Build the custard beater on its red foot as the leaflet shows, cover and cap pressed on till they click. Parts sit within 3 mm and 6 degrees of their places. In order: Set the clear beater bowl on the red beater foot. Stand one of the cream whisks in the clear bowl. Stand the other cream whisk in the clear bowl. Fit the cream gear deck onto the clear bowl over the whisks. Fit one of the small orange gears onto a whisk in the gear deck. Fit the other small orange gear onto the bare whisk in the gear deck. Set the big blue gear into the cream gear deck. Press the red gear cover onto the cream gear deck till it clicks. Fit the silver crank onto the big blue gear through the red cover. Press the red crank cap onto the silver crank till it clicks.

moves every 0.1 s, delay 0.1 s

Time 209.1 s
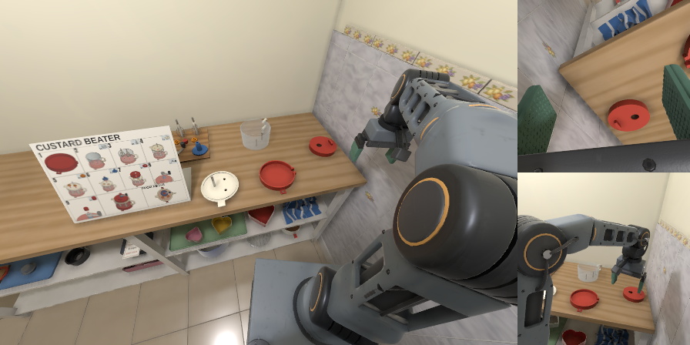C550 R583591340500600500400500509094e547536264

hold
B500500502
B499500509
B498500518
B497500528
R499500500 B497500537
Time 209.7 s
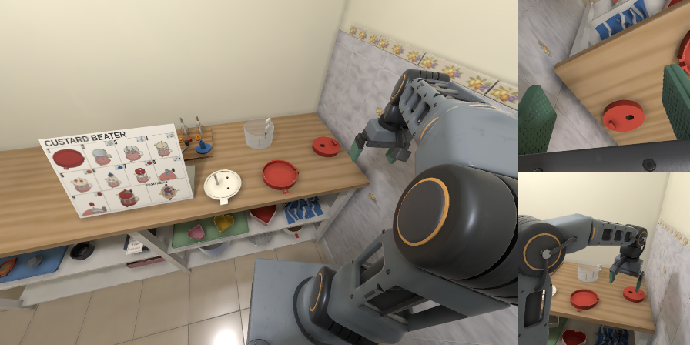C550 R582591340500600500400500509094e547536264

B496500545
B495500553
B494500559
B493500565
B493500570
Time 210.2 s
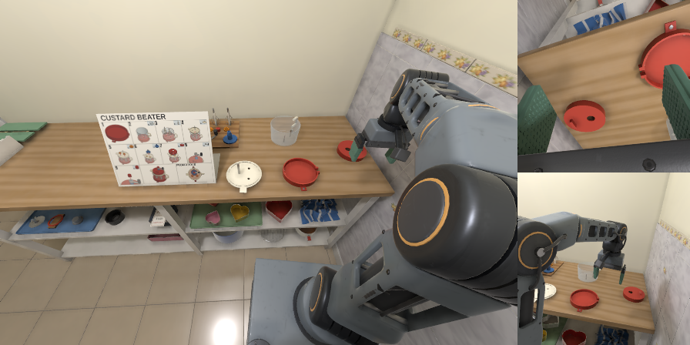C550 R582591340500600500400500509094e548536264

R499500500 B493499576
B492499580
B492499583
B492499584
B492499585
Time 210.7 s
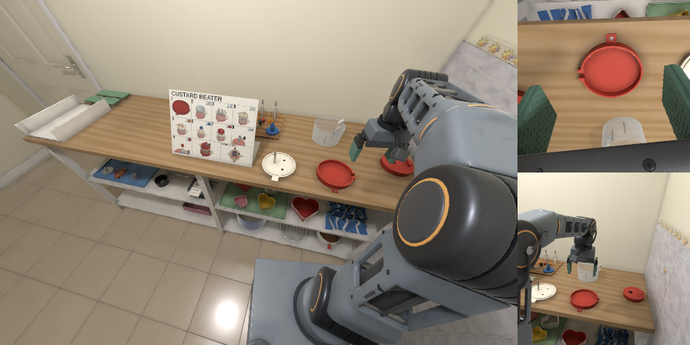C550 R582591341500600500400500509094e548536264

B491499586
B491499583
B492499582
B493499579
B493499575
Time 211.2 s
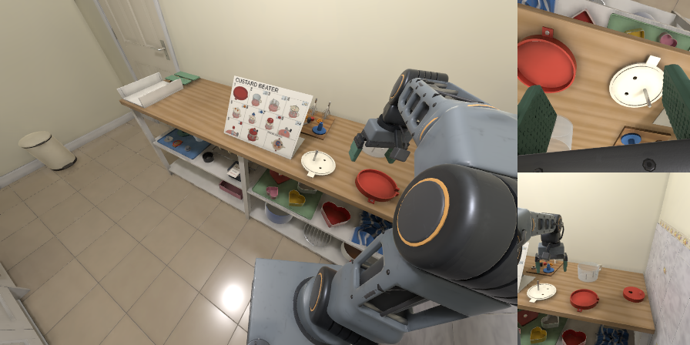C550 R582591340500600500400500509094e548536264

B493499569
B494499562
B495500556
R501500500 B495500549
B496500541
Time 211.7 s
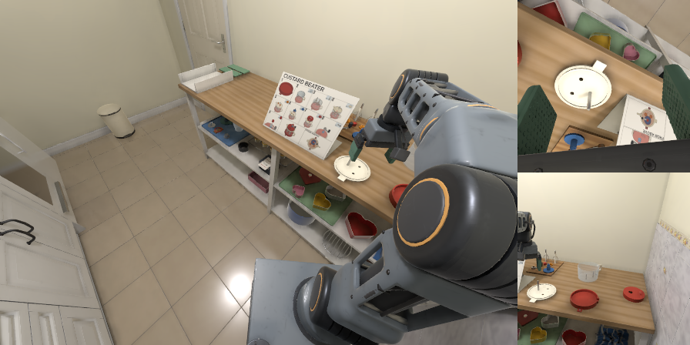C550 R582591340501600500400500509094e547536264

B497500532
B498500524
B498500515
R501500500
B503500495
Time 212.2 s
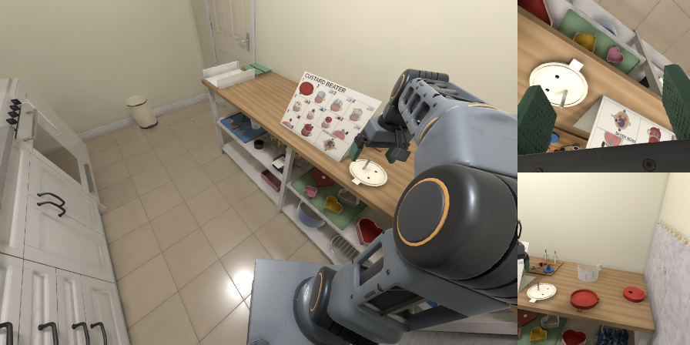C550 R582591340501600500400500509094e547536264

R501500500 B509500484
B515499472
B520499461
R501500500 B525499452
B530498444
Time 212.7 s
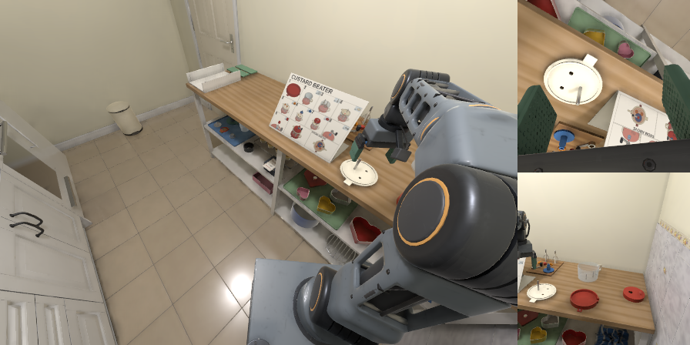C550 R583591340501600500400500509094e547536263

B534498435
B537497429
B540497425
R501500500 B542497422
B543497420
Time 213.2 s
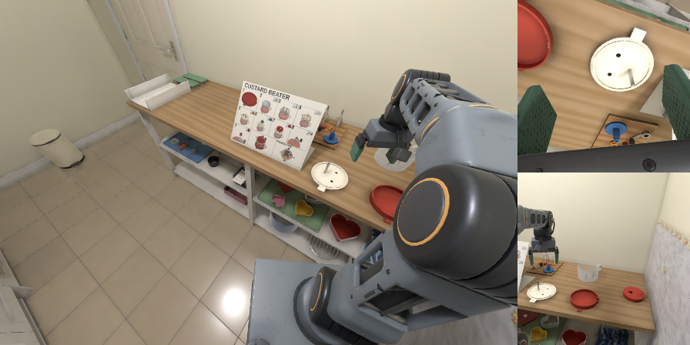C550 R583591340500600500400500509094e546536262

B542497420
B541497421
B539497425
B537497430
B534497437
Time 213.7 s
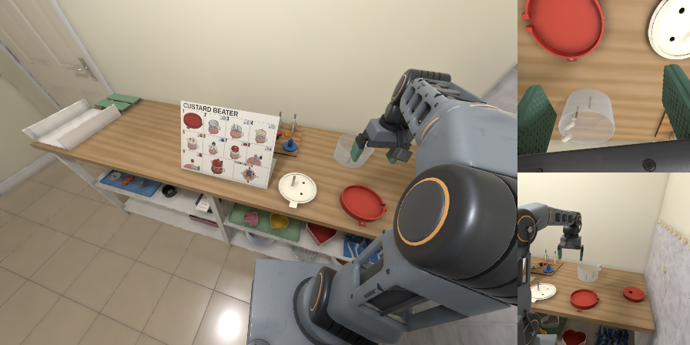C550 R583591340500600500400500509094e546536262

B529498447
B524498457
R499500500 B519499466
B513499476
B507499486
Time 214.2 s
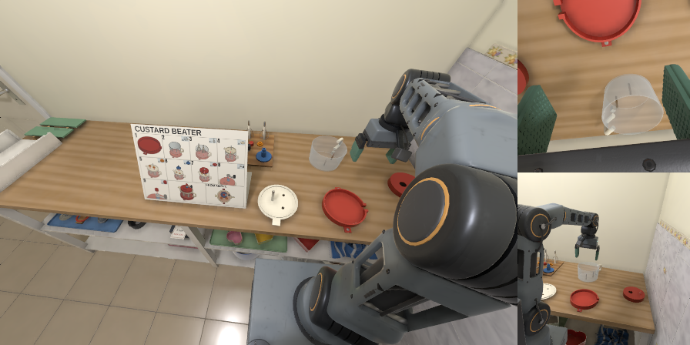C550 R583591340500600500400500509094e547536263

R499499499
hold
hold
hold
R498496504500499500500 B500500500
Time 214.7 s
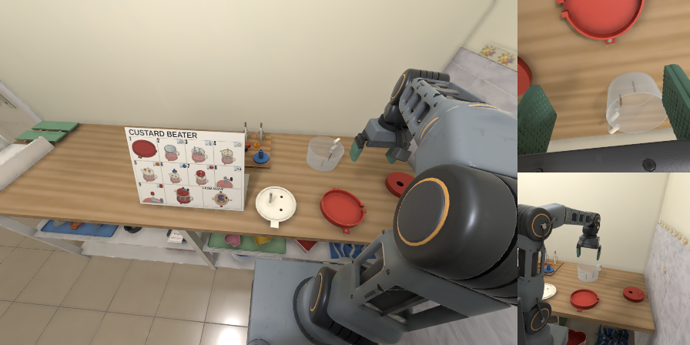C550 R582591340500600500400500509094e547536264

R495493511500498500460
R489500525500496499460
R484511539500494498460
R479522551500493498500
R477530556501492498460
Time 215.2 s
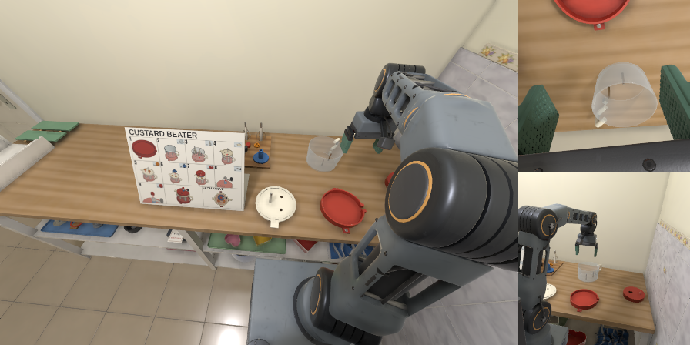C550 R577592353502600500400502502085e549538271

R476535556501491498460
R475538555501491498460
R476541554501491498461
R478544552501492498500
R481545547500493499500
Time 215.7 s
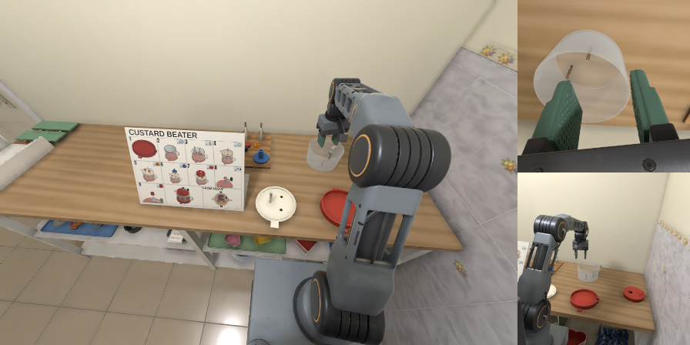C550 R565611382506600501401506487040e550547296

R484544539500494499500
R490535523
R496524510501498500500
R499512503
R500504501501500500500
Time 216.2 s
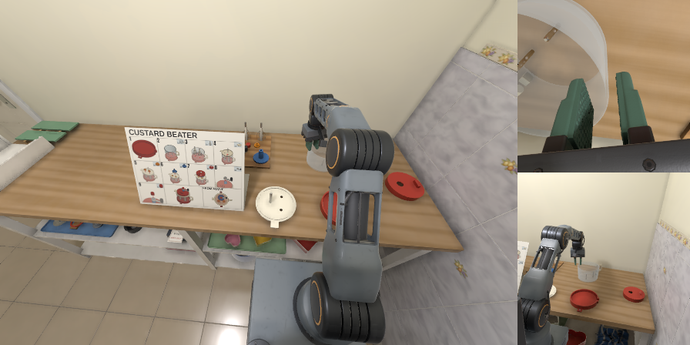C550 R559629396507600501402507479024e548561313

R500501500
hold
hold
R501503501
R501508501
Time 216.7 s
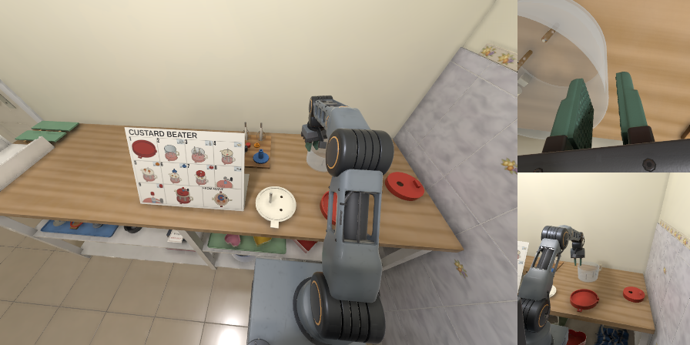C550 R559629396507600501402507480024e548561313

R501516502500501500500
R501520501
R501518500
R501512500
R500506500
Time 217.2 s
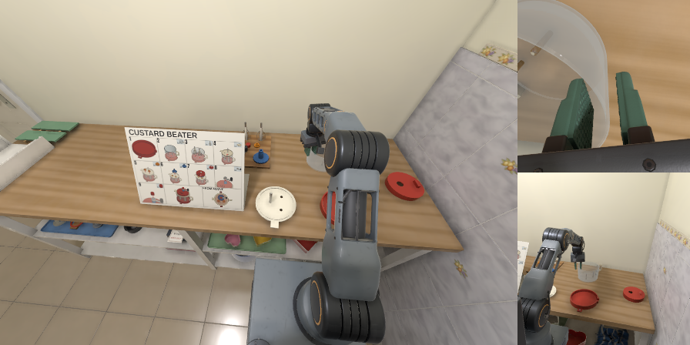C550 R560637396507600501402507481024e549563315

hold
hold
R500500500500500499476
hold
hold
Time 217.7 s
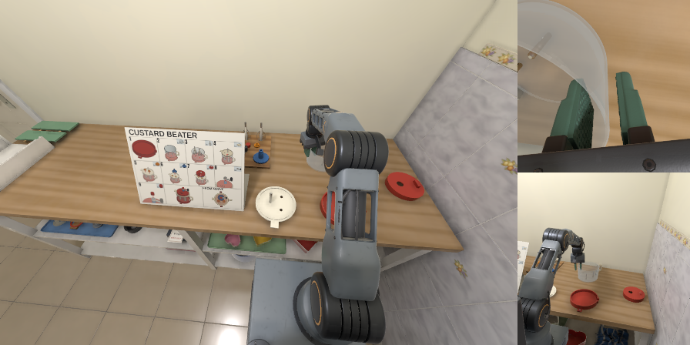C550 R560638396508600501402508481024e549563316

hold
hold
hold
hold
hold
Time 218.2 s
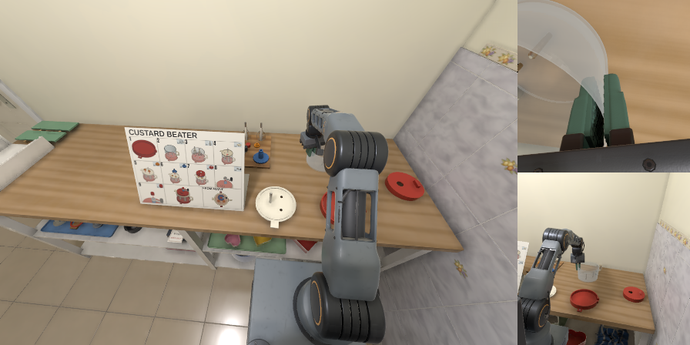C550 R560638396508600501402508481006e549563316

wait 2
R500493500
R501486498500501500500
R502478491500504500500
R503475480500509499500
R505474464501516499500
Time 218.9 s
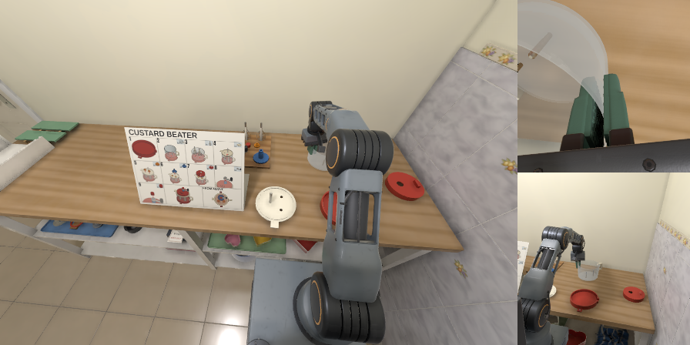C550 R560632394507600501401507485005e549561313

R507477449501523500500
R509482440500527500500
R510487437499528500500
R509494436499528499500
R509499438499528499500
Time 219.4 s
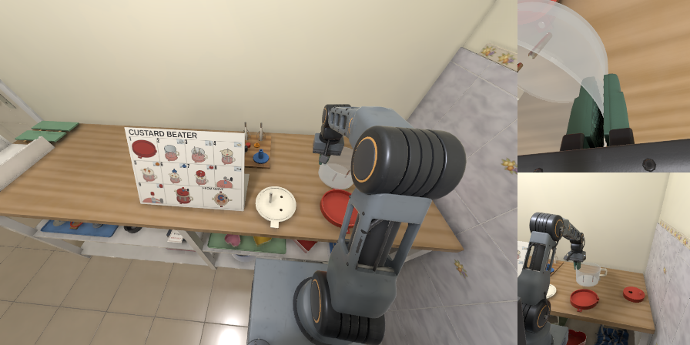C550 R564623366506600498404507528005e549545292

R507506448499523499500
R506512462499517499500
R503515477499510499500
R502513490499505499500
R501507497
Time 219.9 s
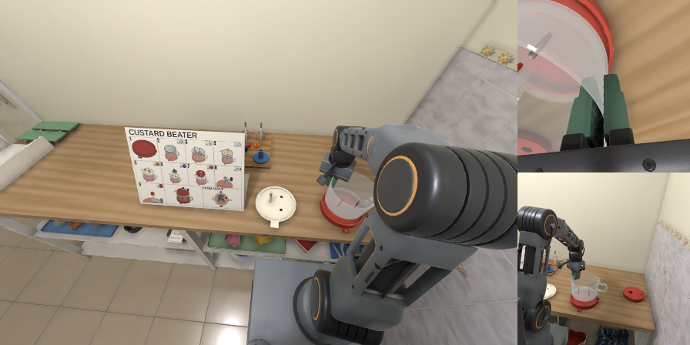C550 R566629345506600496418507557005e548538275

hold
R500499500
hold
hold
hold
R500500500
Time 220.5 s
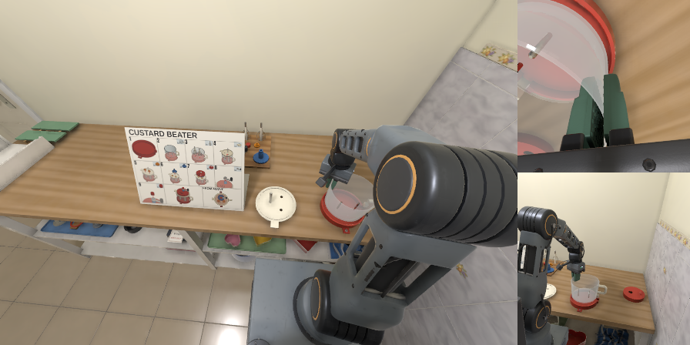C550 R567630345506600496419508558005e548538275

R500501500
R500502500499499499500
R500504500
R500505500
R500505499
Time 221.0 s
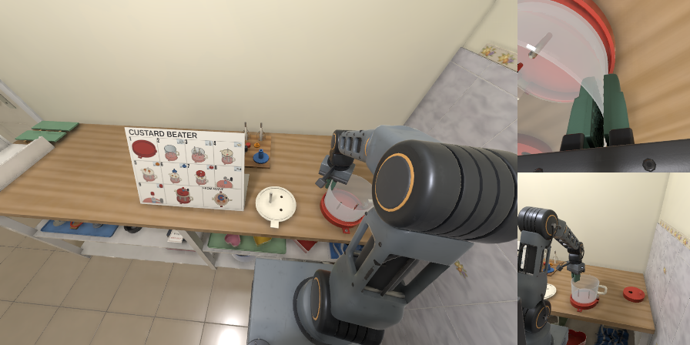C550 R567631345507600495418508557005e548539276

R500504499
R501505500
R501505500
R500505500
R500505500
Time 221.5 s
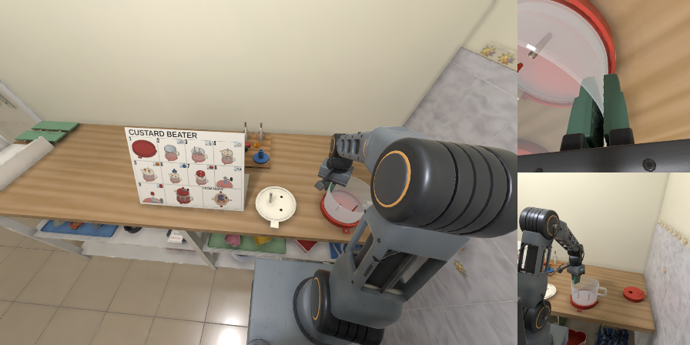C550 R567634345507600495418508557005e548539278

R500506500
R500505500
R500503500
R500501500
hold
hold
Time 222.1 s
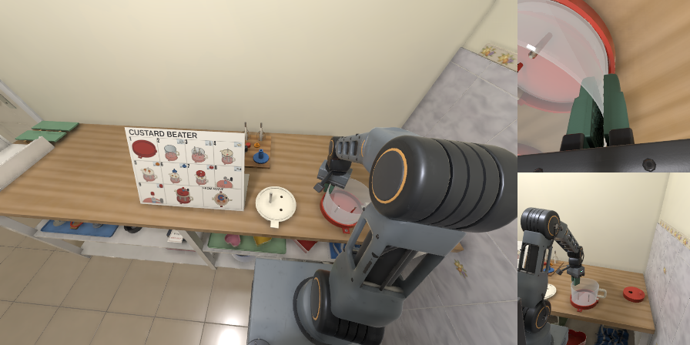C550 R567637345507600495418508557005e549540279

R500499500
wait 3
R500500500500500500510
R500500500500500500509
hold
hold
R500497500
R500489500
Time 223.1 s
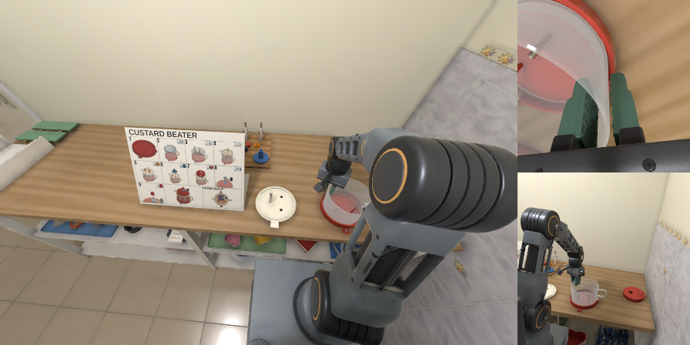C550 R567637345507600495418508557014e548540279

R499482501500501500500
R497477504499503500500
R492476512498507502514
R482477526496516504500
R471481539495525507500
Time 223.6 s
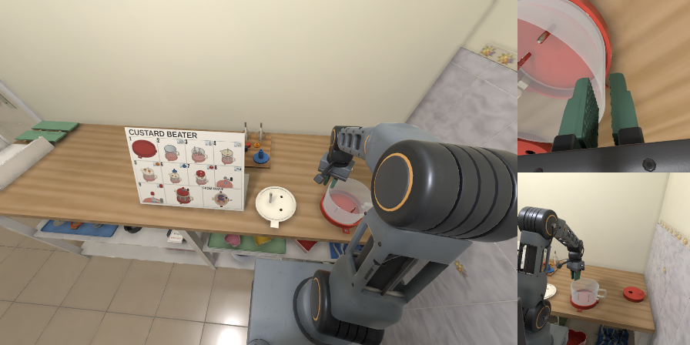C550 R565627347505600494421508561014e548539277

R464484549494531510500
R461486553495534512500
R459489556496535513500
R458491557497535514500
R458491559499536515500
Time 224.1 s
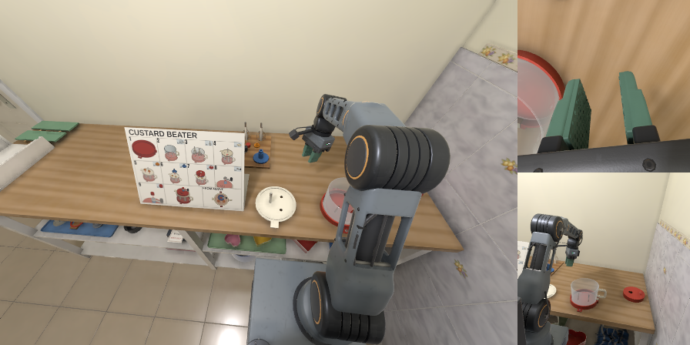C550 R547618372482598488463505593028e548548297

R458492560501536515500
R458493561503536515500
R459495561505535515500
R460496561507536515500
R460498562509536515500
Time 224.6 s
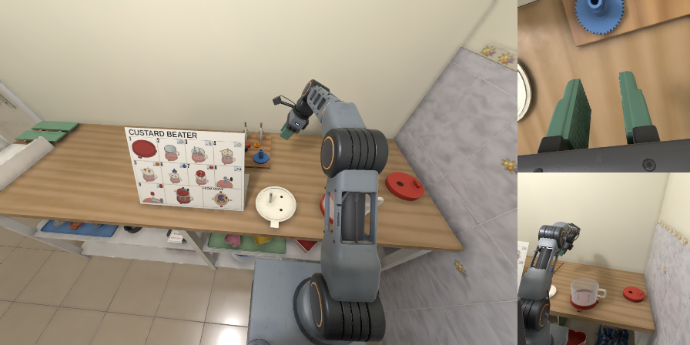C550 R525614403456589510525501597028e545561314

R461500562510536514500
R464503559510534513500
R470506551510529510500
R479510537509521507500
R489512521506512504500
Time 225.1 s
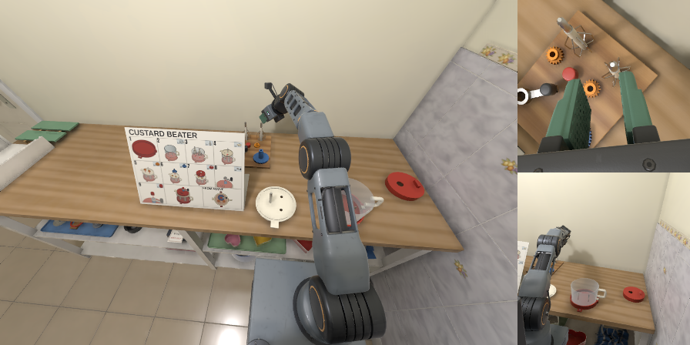C550 R506615433455574550575500566028e537575324

R496512509
R500507503501502500500
hold
hold
R500504500
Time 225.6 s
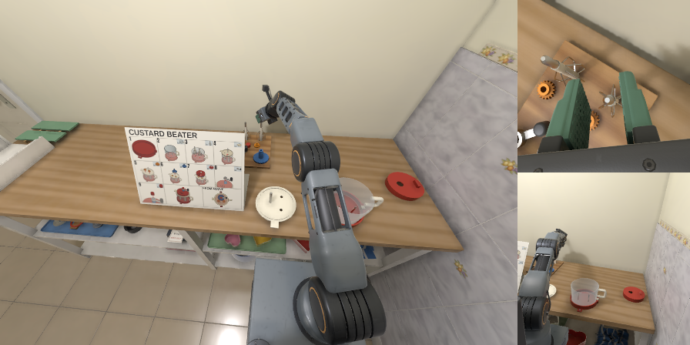C550 R503619439459570559582500557028e535579326

R500509500
R500515500
R500519500
R500517500501500500500
R500511500
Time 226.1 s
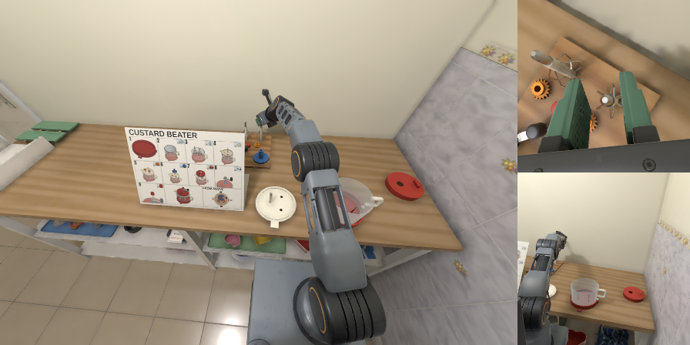C550 R503625439459570559582500557028e534580326

R500505500
hold
hold
R500499500500500500472
hold
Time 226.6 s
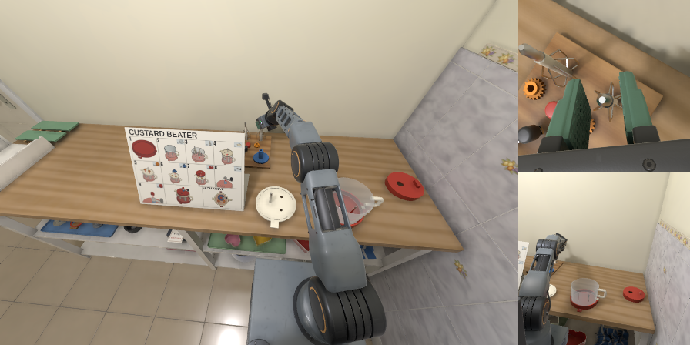C550 R503628439459569559582500557028e534580326

hold
hold
hold
hold
hold
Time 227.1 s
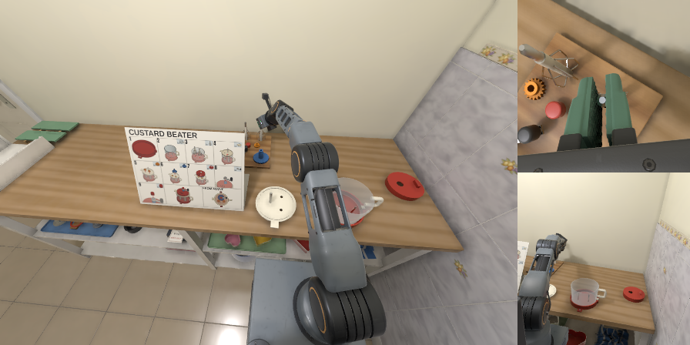C550 R503628439459569559582500557008e534580326

hold
R500492500
R500484500
R501476500
R502472498
R508474490
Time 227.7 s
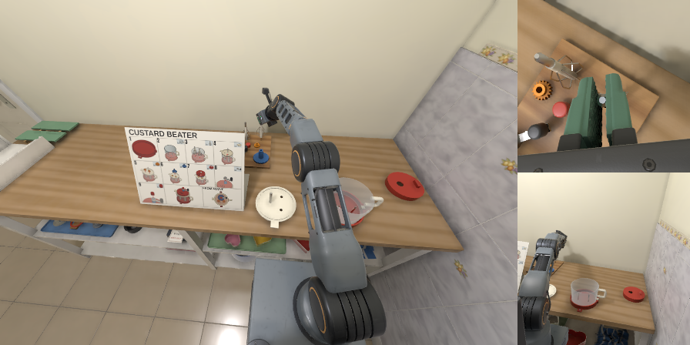C550 R503620439459569559582500557008e535579326

R515478481
R524482471
R530483463
R535484455
R539485451
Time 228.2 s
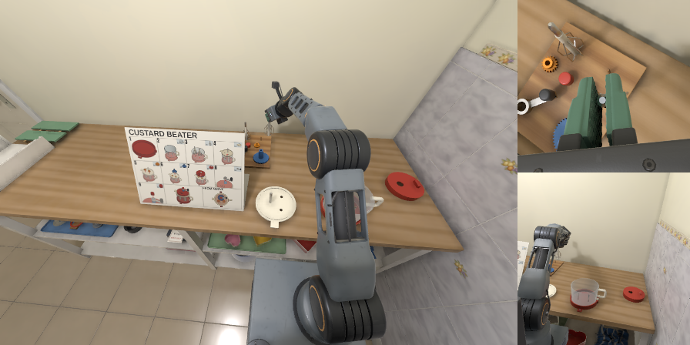C550 R514610425459569560582499557008e539562315

R541487448
R542489447
R542490447
R543490447
R543491446
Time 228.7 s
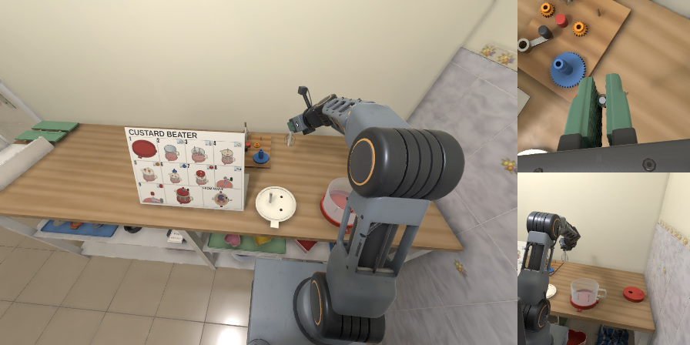C550 R535603398459569560582499557008e547544291

R543491446
R542492446
R542494447
R543495446
R543495446
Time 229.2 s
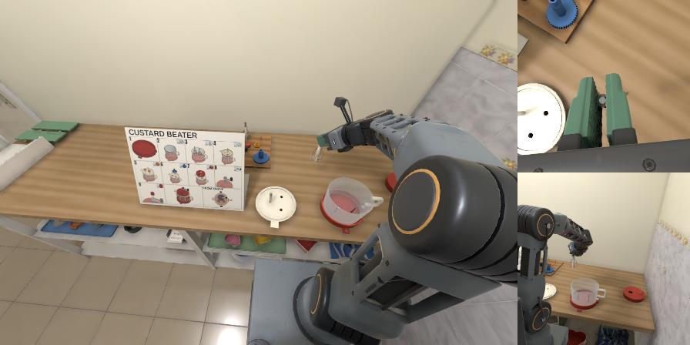C550 R558599369459569560582499557008e548537268

R543496446
R543498447
R542500448
R541503450
R533507459
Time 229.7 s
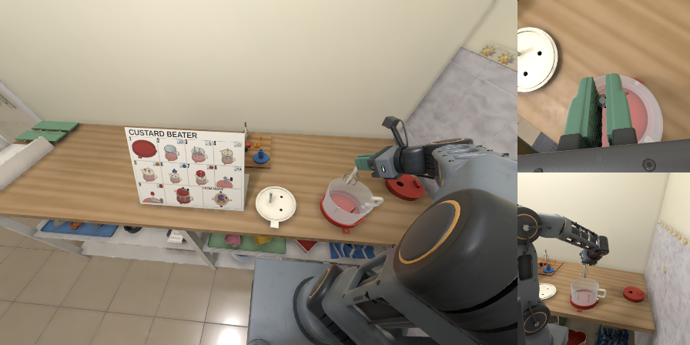C550 R579598341459569560582499557008e543536256

R524513470
R513524484
R505533495
R502532500499500500500
R501524500
